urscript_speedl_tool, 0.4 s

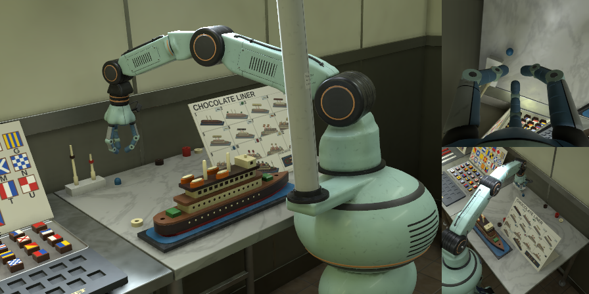R -349 483 1583, -11 99 7, 49 11 -86, 25, tips 0 -22 144, 17 9 144, -17 10 144. Base. Camera 1430, -2 30 95, 100 6 0

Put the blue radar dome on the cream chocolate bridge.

speedl(in_tool([-0.018, -0.037, 0.149, 0.11, -0.08, 0.17]), a=5)
rq_move(191)
set_thumb([0.000, 0.004, 0.001])
set_index([0.000, 0.000, 0.000])
set_middle([0.002, 0.000, 0.002])
set_base([0.000, 0.000, 0.000])
